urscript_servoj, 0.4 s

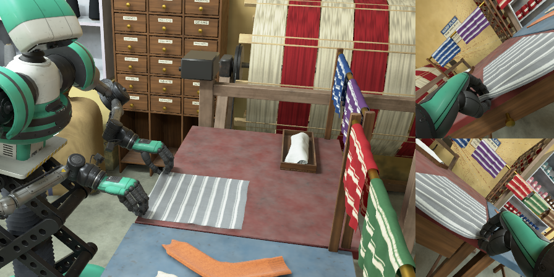R joints 11 50 -49 139 -29 -71 73, 421 -127 812, 47 0 -88, 88 0 48, 10, tips 15 34 124, 21 59 125, 4 59 125, -13 58 122, -28 59 109. L joints 28 56 -65 139 -24 -76 81, 421 125 812, 46 1 -89, -89 0 -46, 10, tips 16 -36 123, 21 -60 124, 4 -62 124, -13 -60 122, -28 -62 109. Torso joints 210. Base. Camera 796 -1200 1513, -15 91 -39, 98 18 3
servoj([0.1896, 0.8752, -0.8536, 2.4288, -0.5089, -1.2305, 1.2656]) # right
rq_move(228) # right
set_thumb([0.015, 0.034, 0.124]) # right
set_index([0.021, 0.059, 0.125]) # right
set_middle([0.004, 0.059, 0.125]) # right
set_ring([-0.013, 0.058, 0.122]) # right
set_little([-0.028, 0.059, 0.109]) # right
servoj([0.4913, 0.9797, -1.1342, 2.4294, -0.4265, -1.3284, 1.4220]) # left
rq_move(228) # left
set_thumb([0.016, -0.036, 0.123]) # left
set_index([0.021, -0.060, 0.124]) # left
set_middle([0.004, -0.062, 0.124]) # left
set_ring([-0.013, -0.060, 0.122]) # left
set_little([-0.028, -0.062, 0.109]) # left
set_torso([0.210])
set_base([0.000, 0.000, 0.0000])

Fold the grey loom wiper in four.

servoj([0.2187, 0.8649, -0.8323, 2.4395, -0.4114, -1.2621, 1.2163]) # right
rq_move(246) # right
set_thumb([0.015, 0.033, 0.124]) # right
set_index([0.021, 0.051, 0.125]) # right
set_middle([0.004, 0.050, 0.125]) # right
set_ring([-0.013, 0.050, 0.122]) # right
set_little([-0.028, 0.051, 0.110]) # right
servoj([0.5164, 0.9770, -1.1064, 2.4351, -0.3337, -1.3376, 1.3870]) # left
rq_move(237) # left
set_thumb([0.015, -0.040, 0.122]) # left
set_ring([-0.013, -0.058, 0.122]) # left
set_little([-0.028, -0.060, 0.109]) # left
